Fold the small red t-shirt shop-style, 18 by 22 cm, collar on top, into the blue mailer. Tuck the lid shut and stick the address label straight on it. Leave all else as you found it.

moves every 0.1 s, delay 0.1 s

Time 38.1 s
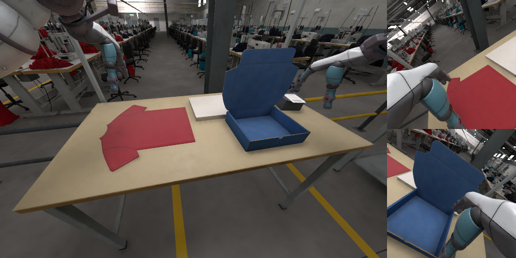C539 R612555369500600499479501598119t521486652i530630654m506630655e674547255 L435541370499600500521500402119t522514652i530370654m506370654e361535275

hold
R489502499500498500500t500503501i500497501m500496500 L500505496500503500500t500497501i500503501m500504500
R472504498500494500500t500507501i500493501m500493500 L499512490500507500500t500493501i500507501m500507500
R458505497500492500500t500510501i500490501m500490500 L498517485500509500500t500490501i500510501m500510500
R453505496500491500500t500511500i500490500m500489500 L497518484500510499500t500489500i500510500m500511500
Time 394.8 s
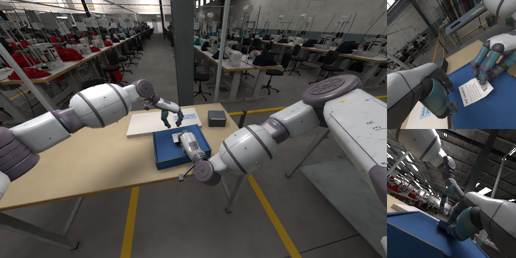C539 R485623374463561570481421558000t522549652i529566654m506565653e602546338 L473615400501600504407502463031t521468653i530417655m506416654e383563299

L511516490502499499500
L511516490503500499500
L510515491e497506496
L506510495501500499500
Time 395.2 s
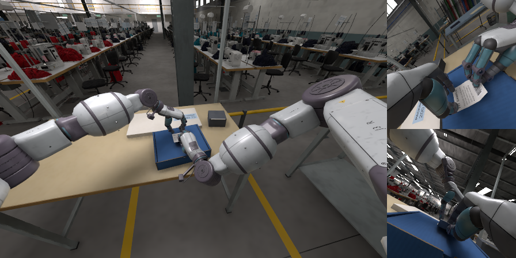C539 R485623374463561570481421558000t522549652i529566654m506565653e602546338 L478622396502600507407505463031t521468653i530417655m506416654e382567297

hold
hold
hold
L499501500
L500503500
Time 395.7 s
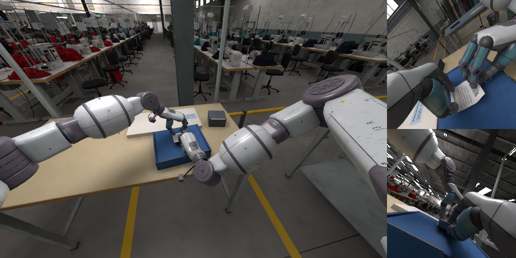C539 R485623374463561570481421558000t522549652i529566654m506565653e602546338 L479624396503600508407506463031t521468653i530417655m506416654e382568297

L500504500
L500505500
L500505500
L500506500
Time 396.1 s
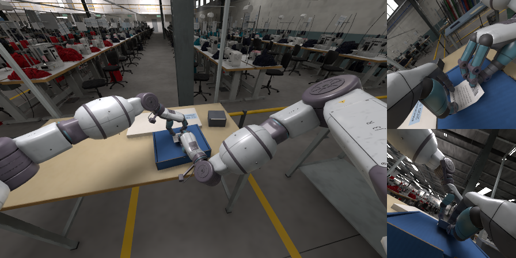C539 R485623374463561570481421558000t522549652i529566654m506565653e602546338 L479625396503600508407506463030t521467653i530417655m506416654e382569297

L500508500
L500501501
L500500500500500500500
hold
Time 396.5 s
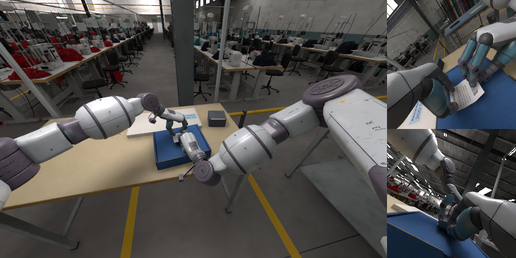C539 R485623374463561571481421558000t522549652i529566654m506565653e602546338 L479625396502600507407505463030t521467653i530417655m506416654e382569297

hold
hold
hold
L500501501
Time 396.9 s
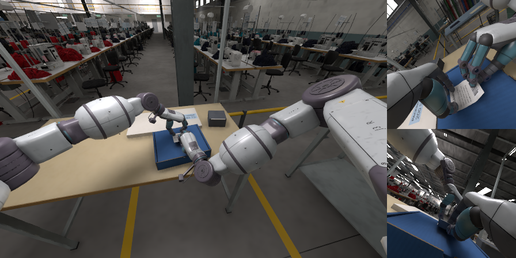C539 R485623374463561570481421558000t522549652i529566654m506565653e602546338 L479625396502600508407505463030t521467653i530417655m506416654e382569297

L500502501
L500503500
L500504500t499500501
hold
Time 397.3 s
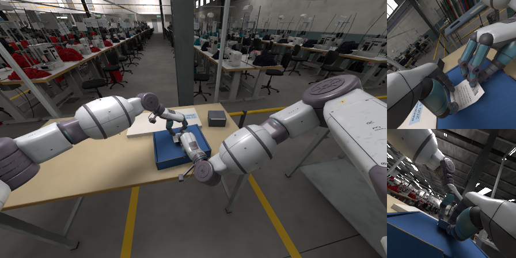C539 R485623374463561571481421558000t522549652i529566654m506565653e602546338 L479625396502600508407505463030t522467653i530417655m506416654e382569297

hold
hold
hold
Lt499501500
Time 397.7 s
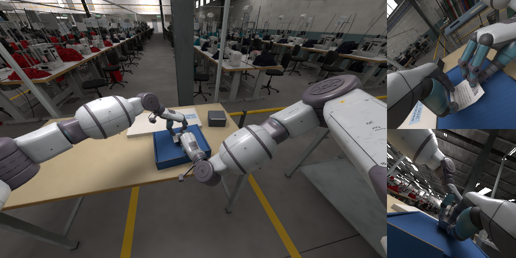C539 R485623374463561571481421558000t522549652i529566654m506565653e602546338 L479625396502600508407505462030t522467654i530417655m506416654e382569297

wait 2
Rt500505499i500497499m500499500
R500499501t500501500i500499500
R500498501t500499500i500501500m500501500 Lt499501499
hold
